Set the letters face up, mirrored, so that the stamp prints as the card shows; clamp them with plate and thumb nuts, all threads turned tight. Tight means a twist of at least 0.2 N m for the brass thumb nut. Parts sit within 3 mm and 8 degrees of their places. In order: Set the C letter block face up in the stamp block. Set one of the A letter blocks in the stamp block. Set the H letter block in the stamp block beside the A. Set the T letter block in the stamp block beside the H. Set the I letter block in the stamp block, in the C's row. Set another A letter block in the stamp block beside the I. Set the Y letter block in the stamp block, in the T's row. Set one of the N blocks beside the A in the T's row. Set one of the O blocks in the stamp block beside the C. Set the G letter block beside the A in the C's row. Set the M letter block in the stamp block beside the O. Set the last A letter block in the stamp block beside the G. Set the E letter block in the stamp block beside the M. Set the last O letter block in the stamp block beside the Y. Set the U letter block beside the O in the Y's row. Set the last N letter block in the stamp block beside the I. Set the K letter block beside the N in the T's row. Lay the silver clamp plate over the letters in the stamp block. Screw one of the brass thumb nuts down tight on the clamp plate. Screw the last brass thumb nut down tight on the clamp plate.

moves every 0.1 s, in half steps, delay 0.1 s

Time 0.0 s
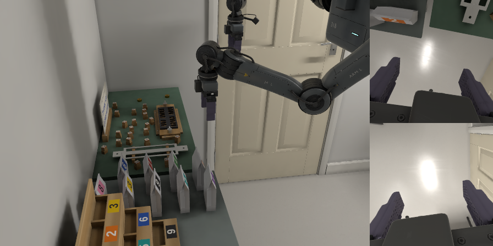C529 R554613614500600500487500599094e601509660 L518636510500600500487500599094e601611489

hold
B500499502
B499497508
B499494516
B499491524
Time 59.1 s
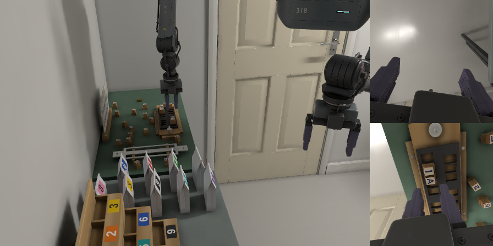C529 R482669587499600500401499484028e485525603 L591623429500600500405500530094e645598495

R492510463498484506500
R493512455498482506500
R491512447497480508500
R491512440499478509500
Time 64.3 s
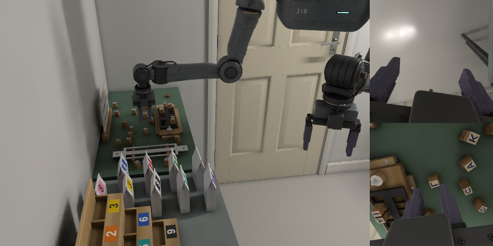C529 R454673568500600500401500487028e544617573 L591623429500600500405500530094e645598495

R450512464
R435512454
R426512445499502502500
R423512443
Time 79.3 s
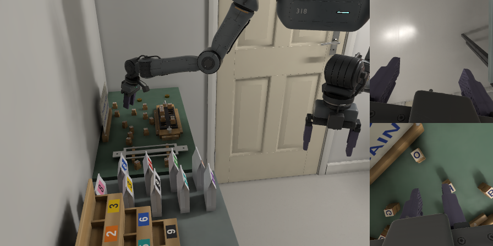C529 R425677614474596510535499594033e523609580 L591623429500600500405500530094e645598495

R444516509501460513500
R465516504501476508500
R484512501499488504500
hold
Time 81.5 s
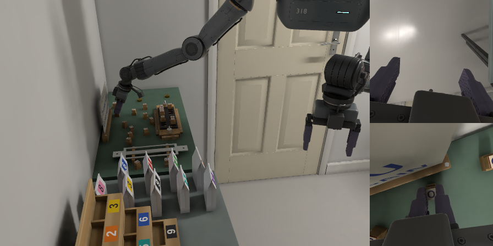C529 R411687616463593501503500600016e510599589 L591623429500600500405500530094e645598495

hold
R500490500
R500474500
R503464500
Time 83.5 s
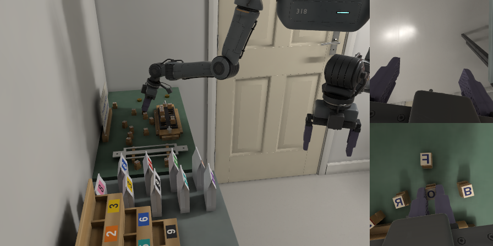C529 R445687621463593496487500599015e540616576 L591623429500600500405500530094e645598495

hold
hold
hold
hold
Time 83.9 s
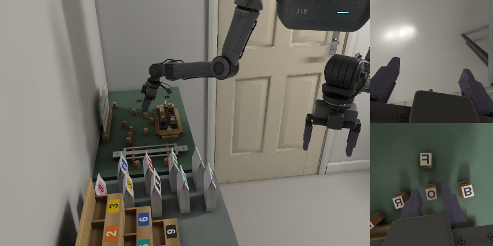C529 R445687622463593496487500599033e540616576 L591623429500600500405500530094e645598495

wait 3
R500484500
R499470502500502500500
R499474502501516496500
R500484500500534490511
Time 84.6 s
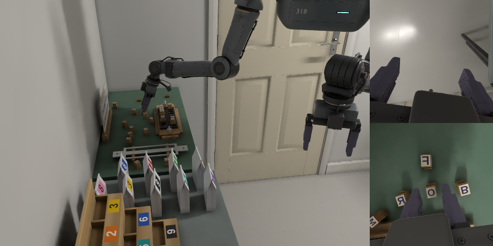C529 R445683622463593497490500599033e540616576 L591623429500600500405500530094e645598495

R500492503498558486500
R502498504496578482500
R502500501494586481500
R501500498490588480500
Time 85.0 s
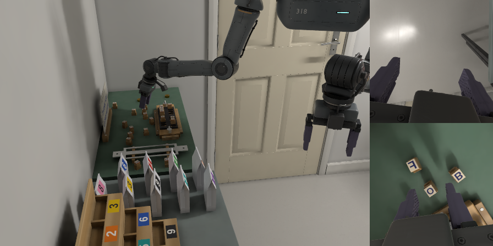C529 R445681622476597509537501593044e540616578 L591623429500600500405500530094e645598495

R501498498487590481500
R501498496484590484500
R501502496484584488500
R500504493484574491500
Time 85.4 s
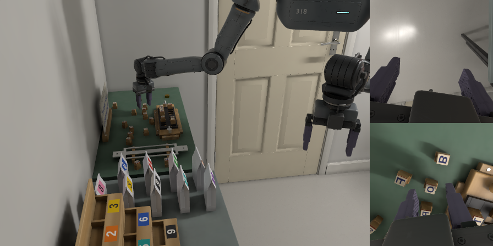C529 R445681621495600508587500549044e529612582 L591623429500600500405500530094e645598495

R499504494487554494500
R498502496492536497500
R500502497496518499500
hold
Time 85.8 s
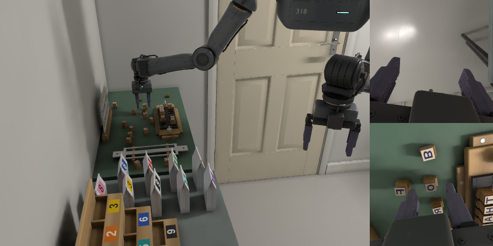C529 R445682620500600501599500513044e520607582 L591623429500600500405500530094e645598495

R502500501500500500500
hold
R500502500
R500512500
R499522502
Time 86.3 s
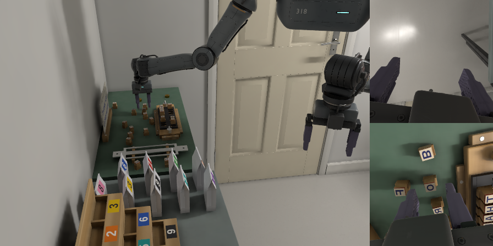C529 R445682620500600500599500513044e520607582 L591623429500600500405500530094e645598495

R497524500
R498518499
R501510498
hold
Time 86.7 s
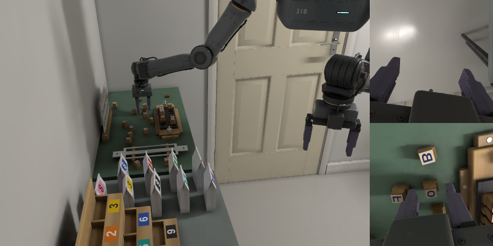C529 R445687620500600500599500513044e518606581 L591623429500600500405500530094e645598495

hold
R498500499500500500465
hold
hold
hold
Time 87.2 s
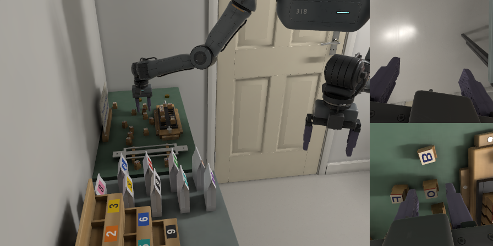C529 R445687620500600500599500513044e518606581 L591623429500600500405500530094e645598495

hold
hold
hold
hold
R502496501
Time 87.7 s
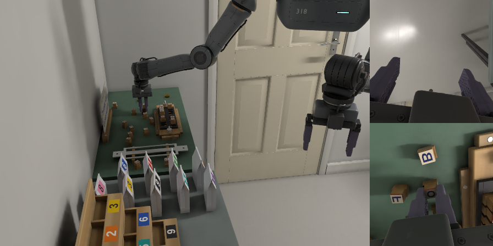C529 R445687620500600500599500513017e518606581 L591623429500600500405500530094e645598495

R500478503
R500460503
R502452501
R508452499
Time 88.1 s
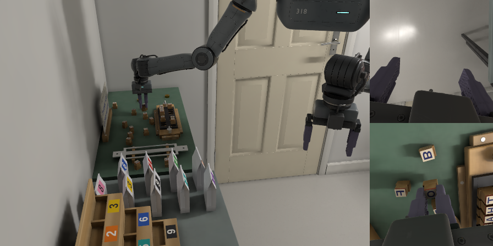C529 R445681621500600500599500513017e520607582 L591623429500600500405500530094e645598495

R532456496
R562462493
R589472489
R601480489
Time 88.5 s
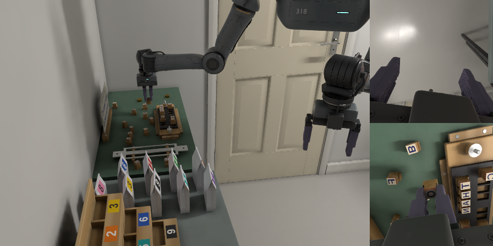C529 R454671619500600501599500513017e530612585 L591623429500600500405500530094e645598495

R601490489
R591498489
R566510493
R540516496
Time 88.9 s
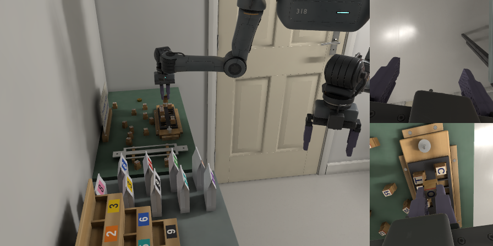C529 R475670617500600500599500513017e552618590 L591623429500600500405500530094e645598495

R517512497
hold
hold
hold
R500522500512500511500
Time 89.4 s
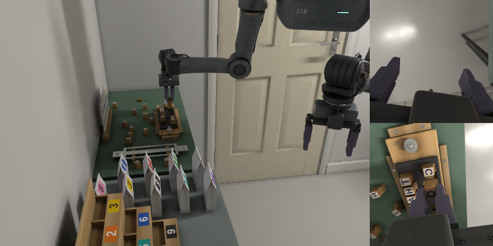C529 R478672616500600500599500513017e557619588 L591623429500600500405500530094e645598495

R500540497520500520500
R504540491520500517500
R503526495516500512500
R507514497510500507500e506498450
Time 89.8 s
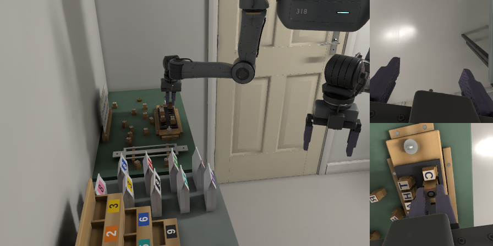C529 R479677616492599509599507513017e559620575 L591623429500600500405500530094e645598495

R509508494e503498472
R505506496495500497500e498500503
R503508500488500489500
R498510503480500483500
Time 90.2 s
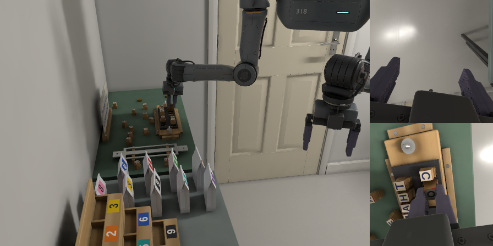C529 R480680615488598514599510514017e560620569 L591623429500600500405500530094e645598495

R494510505478500479500
R494504505485500487500
hold
R500500500500500500500
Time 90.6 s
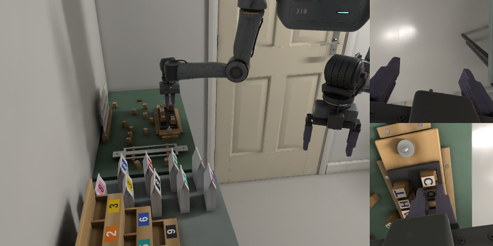C529 R479682616500600500599500513017e553619578 L591623429500600500405500530094e645598495

hold
R500500500500500500511
R500500500
hold
hold
